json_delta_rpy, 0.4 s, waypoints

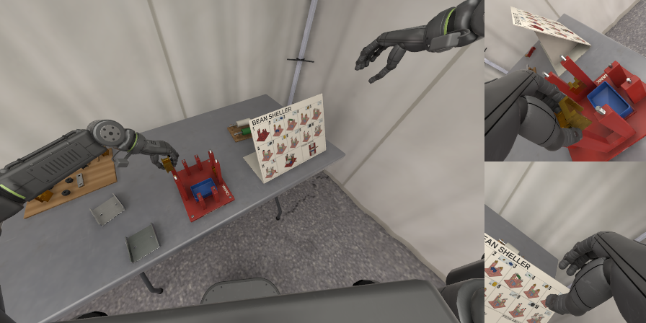R 541 -361 1231, 28 10 -96, 90 32 29, 35, tips 12 15 105, 18 63 105, 3 63 105, -11 64 102, -23 65 92. L 518 217 950, -1 0 -100, -40 92 0, 21, tips 12 -21 105, 17 -55 106, 3 -55 105, -10 -54 102, -23 -51 92. Base. Camera 131 -8 1406, 64 -6 -77, -9 -100 0

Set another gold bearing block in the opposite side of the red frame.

{"right": {"position": {"x": -0.3, "y": 0.2, "z": 0.2}, "rotation": {"roll": 0.0, "pitch": 0.1, "yaw": 0.0}, "thumb": {"thumb_x": 0.1, "thumb_y": 0.1, "thumb_z": 0.0}, "ring": {"ring_x": 0.0, "ring_y": 0.1, "ring_z": 0.0}, "little": {"little_x": 0.1, "little_y": 0.2, "little_z": 0.0}}, "left": {"position": {"x": -1.2, "y": -5.6, "z": -20.9}, "rotation": {"roll": -0.1, "pitch": 0.0, "yaw": -2.1}, "grip": 0.07, "thumb": {"thumb_x": 0.8, "thumb_y": -15.0, "thumb_z": -4.0}, "index": {"index_x": -0.4, "index_y": 10.0, "index_z": -3.0}, "middle": {"middle_x": 0.2, "middle_y": 3.1, "middle_z": -1.6}, "ring": {"ring_x": -0.5, "ring_y": 2.9, "ring_z": -0.7}}}
